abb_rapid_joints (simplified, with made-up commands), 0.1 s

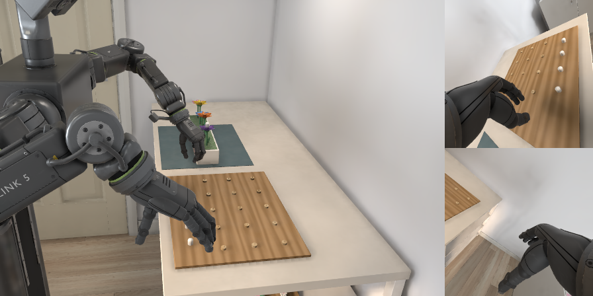R joints -63 72 92 125 88 -81 17, 360 -440 286, 0 0 -100, 100 0 0, 81, tips 13 -10 103, 18 89 104, 3 90 105, -11 90 102, -24 88 86. L joints 93 74 -111 139 53 -47 41, 394 186 109, 0 1 -100, -81 59 1, 24, tips 12 -21 104, 19 -57 105, 6 -58 105, -8 -34 55, -18 -33 50. Torso joints 720. Base. Camera 376 -924 661, 9 90 -42, 100 -8 4
T_ROB_R: MoveAbsJ [-63.4,71.9,91.6,125.4,87.8,-81.4,17.5], v10, fine, tool0;
T_ROB_R: g_MoveTo 80.6;
T_ROB_R: Set_thumb [12.5,-10.3,103.3];
T_ROB_R: Set_index [17.8,89.0,104.3];
T_ROB_R: Set_middle [3.3,89.6,105.3];
T_ROB_R: Set_ring [-10.6,89.9,102.2];
T_ROB_R: Set_little [-23.7,87.8,85.8];
T_ROB_L: MoveAbsJ [93.4,74.5,-111.0,138.7,53.3,-47.3,40.8], v10, fine, tool0;
T_ROB_L: g_MoveTo 23.5;
T_ROB_L: Set_thumb [12.4,-21.3,104.4];
T_ROB_L: Set_index [19.5,-57.4,105.5];
T_ROB_L: Set_middle [5.6,-57.5,105.1];
T_ROB_L: Set_ring [-8.0,-34.0,55.2];
T_ROB_L: Set_little [-18.1,-33.0,49.8];
Set_torso [720.4];
Set_base [0.0,0.0,0.0];

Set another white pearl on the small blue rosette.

T_ROB_R: MoveAbsJ [-63.4,71.8,91.6,125.4,87.9,-81.4,17.4], v10, fine, tool0;
T_ROB_L: MoveAbsJ [88.7,66.0,-111.7,137.9,48.4,-44.3,40.9], v400, fine, tool0;
T_ROB_L: g_MoveTo 23.3;
T_ROB_L: Set_thumb [12.5,-21.1,104.4];
T_ROB_L: Set_index [19.5,-57.0,105.4];
T_ROB_L: Set_middle [5.6,-57.6,105.0];
T_ROB_L: Set_ring [-8.0,-34.0,55.3];
T_ROB_L: Set_little [-17.8,-33.1,49.2];
